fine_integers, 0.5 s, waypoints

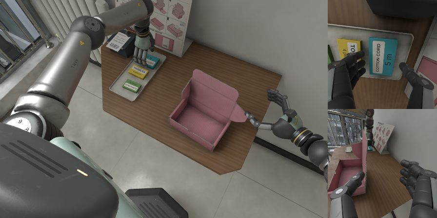R 645 -79 213, 26 93 -26, 95 -19 25, 84, tips 0 -52 145, 23 50 147, 0 50 147, -23 50 147. L 638 501 47, -1 0 -100, 97 24 -1, 80, tips 0 50 145, 23 -49 147, 0 -48 147, -23 -48 147. Base. Camera 171 -116 913, 31 35 -88, 68 -73 -6
64548,-7944,21260,-14929,-14834,-14038,8423,0,-5168,14496,2303,5023,14668,0,5025,14655,-2303,4985,14660,63790,50125,4687,-19305,-24661,123,8014,0,4980,14492,2303,-4896,14661,0,-4804,14659,-2303,-4833,14673,0,0,0

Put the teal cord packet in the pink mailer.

64506,-7924,21296,-14913,-14889,-14102,8471,0,-5138,14544,2303,4991,14670,0,5026,14653,-2303,5017,14658,64066,50194,2056,-19406,-24625,46,8039,0,4985,14478,2303,-4880,14658,0,-4838,14658,-2303,-4868,14672,30,-5,1
